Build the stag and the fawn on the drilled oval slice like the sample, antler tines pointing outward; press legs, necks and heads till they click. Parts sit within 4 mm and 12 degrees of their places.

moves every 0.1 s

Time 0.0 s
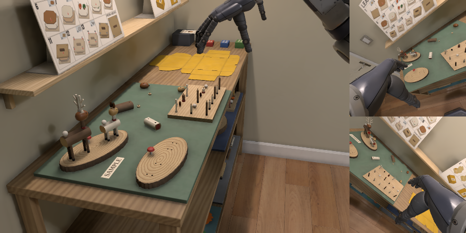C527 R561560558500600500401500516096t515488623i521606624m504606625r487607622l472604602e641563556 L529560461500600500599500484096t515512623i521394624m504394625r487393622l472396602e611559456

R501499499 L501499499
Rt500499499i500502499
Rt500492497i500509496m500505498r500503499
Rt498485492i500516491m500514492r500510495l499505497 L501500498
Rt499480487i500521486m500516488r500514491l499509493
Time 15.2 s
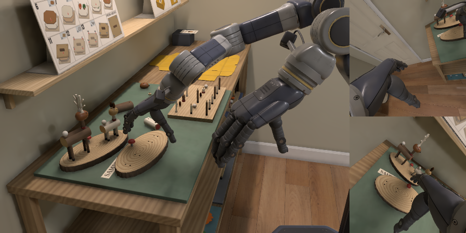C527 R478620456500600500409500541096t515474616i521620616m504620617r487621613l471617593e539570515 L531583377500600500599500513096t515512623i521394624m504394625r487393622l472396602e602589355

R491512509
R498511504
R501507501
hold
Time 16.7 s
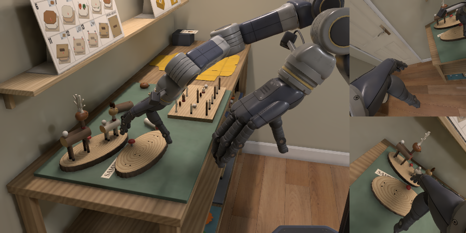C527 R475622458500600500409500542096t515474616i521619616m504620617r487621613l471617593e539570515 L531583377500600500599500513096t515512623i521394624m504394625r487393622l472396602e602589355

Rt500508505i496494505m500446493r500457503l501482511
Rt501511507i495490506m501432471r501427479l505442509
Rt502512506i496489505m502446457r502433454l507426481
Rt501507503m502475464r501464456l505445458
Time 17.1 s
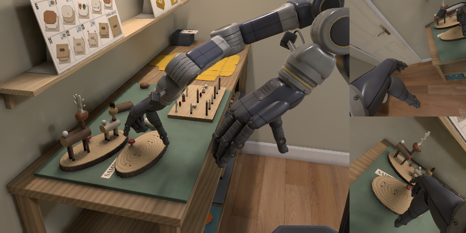C527 R475622458500600500409500542081t516484622i516610622m505551592r489549595l476560601e539570515 L531583377500600500599500513096t515512623i521394624m504394625r487393622l472396602e602589355

Rt499503501m501493482r501491476l503479459
Rr501499491l501497483
Rt499500500r501500495l501500497
Rr500501496l500500498
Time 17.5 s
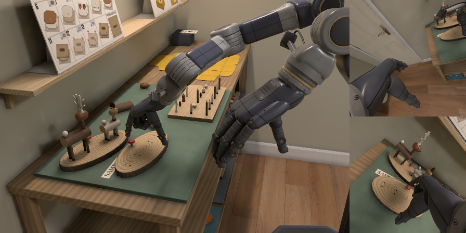C527 R475622458500600500409500542073t515487623i515606623m506544575r490540569l479539563e539570515 L531583377500600500599500513096t515512623i521394624m504394625r487393622l472396602e602589355

Rr500500498l501500498
Rr500500499
Rl500500498
Rl500500499
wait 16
R501492501t500503501i500492502
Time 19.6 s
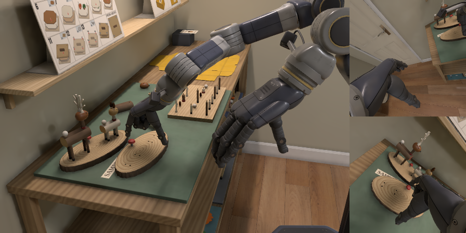C527 R475622458500600500409500542073t515487623i515606623m506544574r490540566l479539560e539570515 L531583377500600500599500513096t515512623i521394624m504394625r487393622l472396602e602589355

R502485502t500512502i500482500
R504481504500499501500i500483497e496490506
R506481507500498501500t500512500i500487491
R510485512500496500500t500508497i501488484
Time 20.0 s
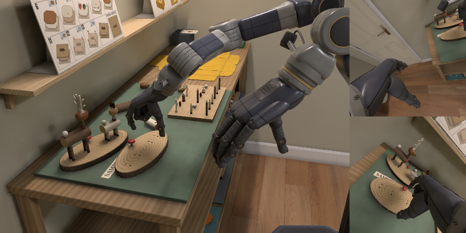C527 R476615459499600500408499540050t515500625i515586621m506544574r490540566l479539560e538567519 L531583377500600500599500513096t515512623i521394624m504394625r487393622l472396602e602589355

R512489516500495500500t500509491i501489487
R514494518500495500500t500512483i501490492
R515497518500494500500t500510485i501491498
R515499518500494501500t501511490i502488500
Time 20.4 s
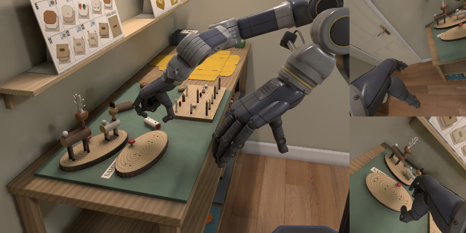C527 R482612466499600500405499532029t516514610i517572608m506544574r490540566l479539560e539568530 L531583377500600500599500513096t515512623i521394624m504394625r487393622l472396602e602589355

R515499518501494501500t501511496i501489500
R515499518501494500500t501510499i500495500
R515500518500494500500t501509500i500496500e507503525
R515500518500493500500t501507500e508502526
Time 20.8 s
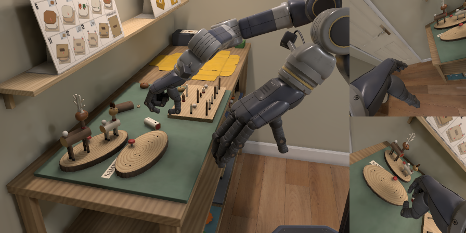C527 R488612474498600501403498524013t517526607i518563608m506544574r490540566l479539560e542571541 L531583377500600500599500513096t515512623i521394624m504394625r487393622l472396602e602589355

R514499518500493501500i500499500e509503525
R515500518500493501500t500498499i501496499m500500499r500500499l500501499e510503524
R515500518500493500500t500499500i500499500m500499500r500500499
R515499518500493500500m500500501
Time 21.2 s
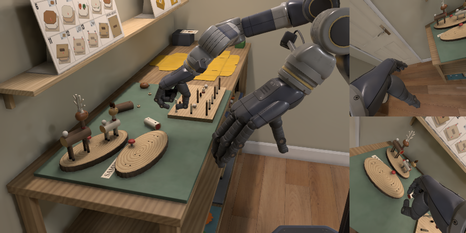C527 R495612481496600501401496513008t517528606i518560608m506543574r490540566l479539559e547572552 L531583377500600500599500513096t515512623i521394624m504394625r487393622l472396602e602589355

R515499518500493501500t500503499i500498499m500500499
R514499518500493501500t500503500i500501500m500501500r500500501
R514500518500493500500t500501499i500499499
R515500518500493500500t500502500i500501500m500500501
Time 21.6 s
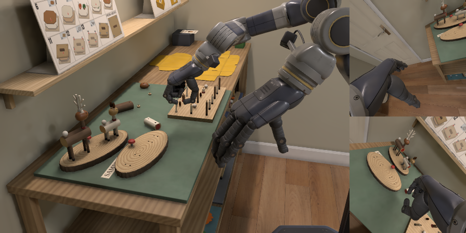C527 R500611488495600500400495503006t518531606i518560608m506544573r490540566l479539559e554574563 L531583377500600500599500513096t515512623i521394624m504394625r487393622l472396602e602589355

R515500518500493501500i500501500
R515500518500493501500e520499523
R515499518500493500500e520496523
R515499518500493500500
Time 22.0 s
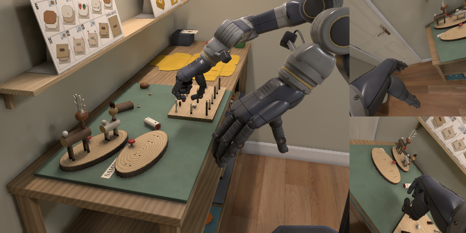C527 R507612497494600500401494491005t518533606i518561608m506543574r490540566l479539559e564574573 L531583377500600500599500513096t515512623i521394624m504394625r487393622l472396602e602589355

R514499518500494501500
R515500518499494501500
R515500518499494500500
R515500518500494500500
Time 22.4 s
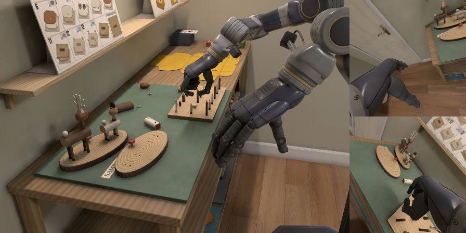C527 R513612503493600498402493482005t518533606i518561608m506543574r490540566l479539559e576575581 L531583377500600500599500513096t515512623i521394624m504394625r487393622l472396602e602589355

R514500517500494501500
R514501517500494501500
R514504517500495500500e528494514
R511509514500496500500
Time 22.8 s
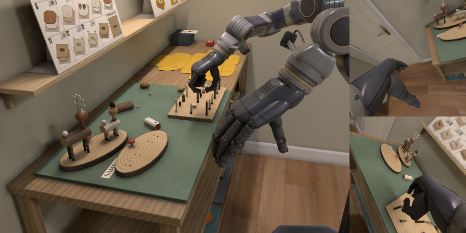C527 R520613512492600498404492473005t518533606i518561608m506543574r490540566l479539559e589573588 L531583377500600500599500513096t515512623i521394624m504394625r487393622l472396602e602589355

R509514510500496500500
R505514505
R502510502
R501505500
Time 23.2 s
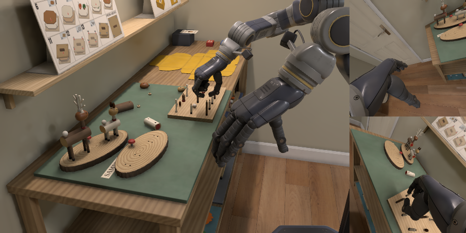C527 R522618514493600498405492469005t518533606i518561608m506543574r490540566l479539559e595575589 L531583377500600500599500513096t515512623i521394624m504394625r487393622l472396602e602589355

hold
hold
hold
R501506501
R501513501
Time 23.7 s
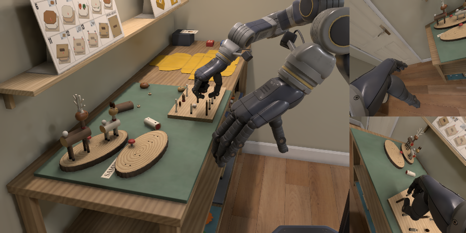C527 R522620514493600498405492469005t518533606i518561608m506543574r490540566l479539559e596575589 L531583377500600500599500513096t515512623i521394624m504394625r487393622l472396602e602589355

R500514501
R500512501
R501509501
R501506500
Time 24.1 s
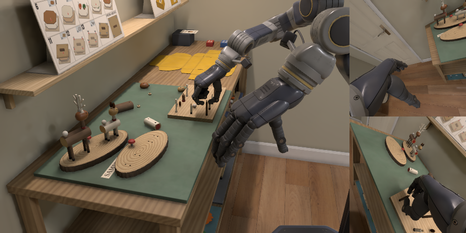C527 R522625515493600498405492469005t518533606i518561608m506543574r490540566l479539559e597578588 L531583377500600500599500513096t515512623i521394624m504394625r487393622l472396602e602589355

R501503500
hold
hold
Rt500504500i500496500
Ri500495500
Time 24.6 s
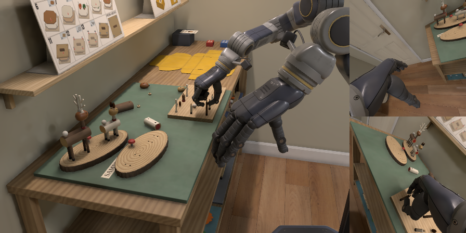C527 R522626515493600498405492469004t518533606i518561608m506543574r490540566l479539559e598579588 L531583377500600500599500513096t515512623i521394624m504394625r487393622l472396602e602589355

hold
Rt500502500i501495500
Ri501495500
Rt500497500i500499500
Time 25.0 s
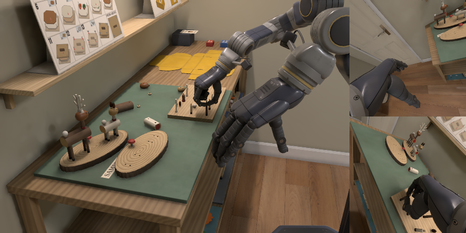C527 R522626515493600498405492469000t518536607i519555609m506543574r490540566l479539559e598579588 L531583377500600500599500513096t515512623i521394624m504394625r487393622l472396602e602589355

Rt500500499i500499498m500500499r500500499
Rt501503497i501497497m500500497r500500497l500500497
R501499500l501500497
R501493500t500504499i500496499m500500497r500500497
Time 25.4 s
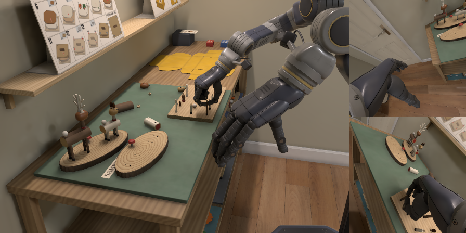C527 R522626515493600498405492469000t518536605i520554607m506543571r490540564l479540557e598579588 L531583377500600500599500513096t515512623i521394624m504394625r487393622l472396602e602589355

R500486500i500496499m500500497r500500497l501501498
R498480496m500500497r500500497l500500498e488488503
R495477491500498500500i501496498m500500497r500500497l500500498
R488481483500497500500t501504498i501495498m500500497r500500497l500500498
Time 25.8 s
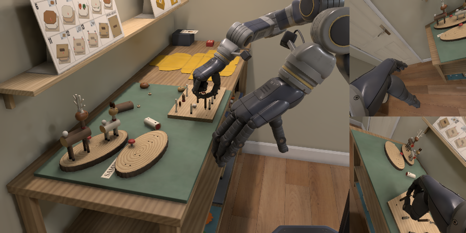C527 R521618513493600498405492468000t517536606i519554608m506544568r490540561l479540555e593574588 L531582377500600500599500513096t515512623i521394624m504394625r487393622l472396602e602589355

R482487476500497500500
R476493468500496500500m500500497r500501497l500501498
R472497462500496501500e453498476
R471499459500495501500e454497472
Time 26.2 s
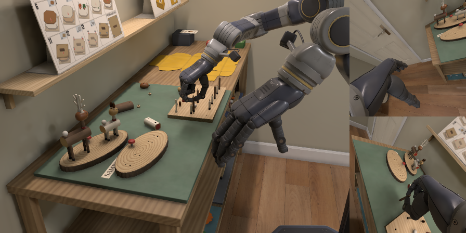C527 R510615499493600497407492463000t518536606i519553608m506544565r490541557l478541552e574573581 L531583377500600500599500513096t515512623i521394624m504394625r487393622l472396602e602589355

R470499458499494500500m500501498r499501499l500501499e457496468
R470499458499494500500e461496466
R469499459500494501500e465494465
R469500459500494501500m500501499r500502499e469494463
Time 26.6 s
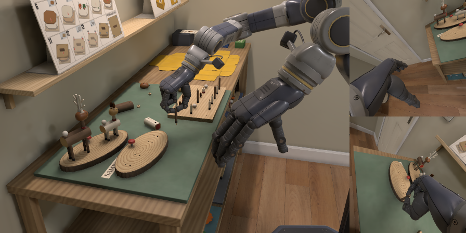C527 R494614478494600497412493454000t518536606i519553608m506545563r490541557l478542551e555571566 L531582377500600500599500513096t515512623i521394624m504394625r487393622l472396602e602589355

R469499459499494501500e472493462
R470499459499494501500e475493460
R470500460500494501500e478492458
R469499460500494501500
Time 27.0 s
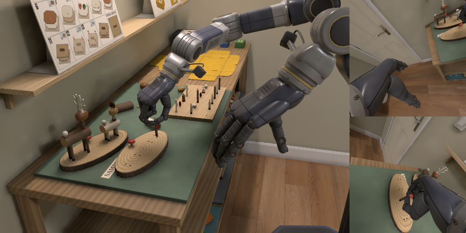C527 R481615462494600496416493447000t518536606i519553608m506545562r490543556l478542551e543567548 L531583377500600500599500513096t515512623i521394624m504394625r487393622l472396602e602589355

R469499460499494501500
R470501462499495501500
R473503467500496501500
R481509476500497502500
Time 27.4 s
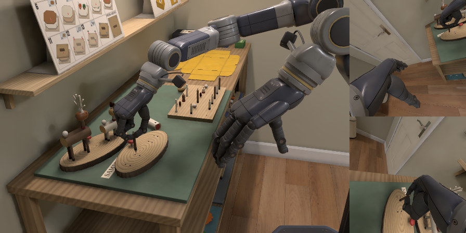C527 R468615444495600495420493440000t518536606i519553608m506545562r490543556l478542551e538565526 L531583377500600500599500513096t515512623i521394624m504394625r487393622l472396602e602589355

R488515486
R494515496
R498511501
R500506502
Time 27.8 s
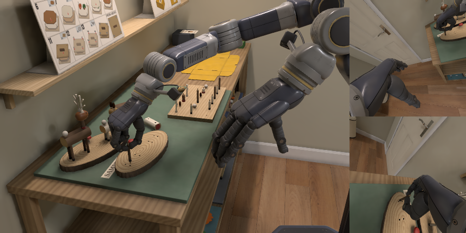C527 R464622440494600495421492439000t518536606i519553608m506545562r490543556l478542551e538567519 L531583377500600500599500513096t515512623i521394624m504394625r487393622l472396602e602589355

R501502502500499500500
hold
hold
hold
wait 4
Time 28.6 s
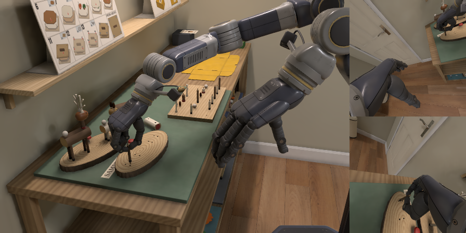C527 R464622441494600495422492438000t518536606i519553608m506545562r490543556l478542551e538568519 L531583377500600500599500513096t515512623i521394624m504394625r487393622l472396602e602589355

R502499502
R502500502
R501502501
R500503501
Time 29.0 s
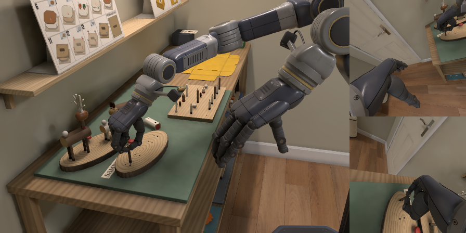C527 R464623441494600495422492438000t518536606i519553608m506545562r490543556l478542551e538568519 L531583377500600500599500513096t515512623i521394624m504394625r487393622l472396602e602589355

R499502501
R499502501
R501502501
R502502501
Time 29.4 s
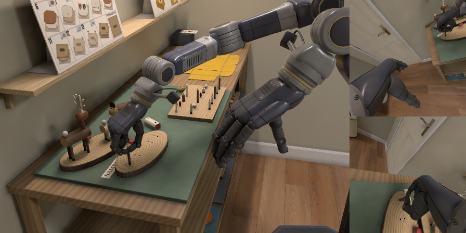C527 R464624441494600495422492438000t518536606i519553608m506545562r490543556l478542551e539569519 L531583377500600500599500513096t515512623i521394624m504394625r487393622l472396602e602589355

hold
hold
hold
Rt500502499i500498498
Rt501500500i500499500
